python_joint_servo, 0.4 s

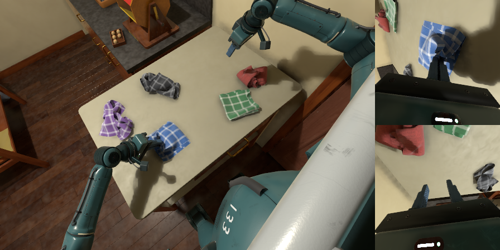R joints 86 61 -75 94 82 -83 21, 545 -342 1002, 34 6 -94, -18 98 0, 45. L joints 45 48 -55 105 91 -61 44, 449 101 861, 8 -69 -72, -4 72 -70, 3. Torso joints 366. Base. Camera 153 85 1505, 41 -17 -90, -56 -83 -9
right.servo_j([1.503, 1.073, -1.302, 1.635, 1.424, -1.456, 0.372])
right.gripper.move(0.045)
left.servo_j([0.779, 0.837, -0.961, 1.825, 1.586, -1.064, 0.766])
left.gripper.move(0.003)
torso.move(0.366)
base.move(0.000, 0.000, 0.000)

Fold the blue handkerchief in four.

left.servo_j([0.741, 0.845, -0.941, 1.807, 1.633, -1.035, 0.706])
left.gripper.move(0.001)
